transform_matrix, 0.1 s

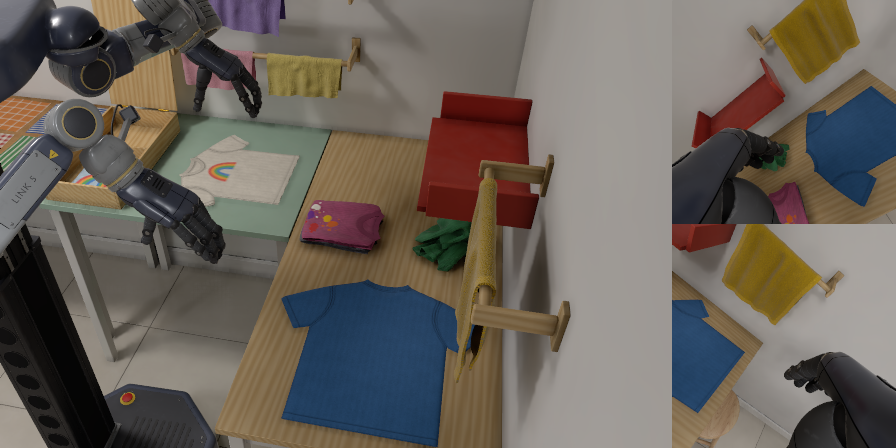R 430 -194 1334, 0 0 -100, 100 0 0, 96, tips 15 -12 123, 21 106 124, 4 106 125, -13 107 122, -28 104 102. L 383 189 1350, 0 0 -100, -100 0 0, 96, tips 15 12 123, 21 -106 124, 4 -106 125, -13 -107 122, -28 -104 102. Base. Camera 788 -872 1982, -13 75 -64, 99 17 0
right matrix: 0.001 1.000 0.000 0.430 1.000 -0.001 0.001 -0.194 0.001 0.000 -1.000 1.334; gripper: 0.096; thumb: 0.015 -0.012 0.123; index: 0.021 0.106 0.124; middle: 0.004 0.106 0.125; ring: -0.013 0.107 0.122; little: -0.028 0.104 0.102
left matrix: 0.001 -1.000 -0.002 0.383 -1.000 -0.001 0.001 0.189 -0.001 0.002 -1.000 1.350; gripper: 0.096; thumb: 0.015 0.012 0.123; index: 0.021 -0.106 0.124; middle: 0.004 -0.106 0.125; ring: -0.013 -0.107 0.122; little: -0.028 -0.104 0.102
base: 0.000 0.000 0.000

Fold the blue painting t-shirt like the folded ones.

right matrix: 0.001 1.000 0.000 0.431 1.000 -0.001 0.000 -0.194 0.000 0.000 -1.000 1.334
left matrix: 0.001 -1.000 -0.002 0.384 -1.000 -0.001 0.000 0.190 0.000 0.002 -1.000 1.350
base: 0.045 0.017 -0.002
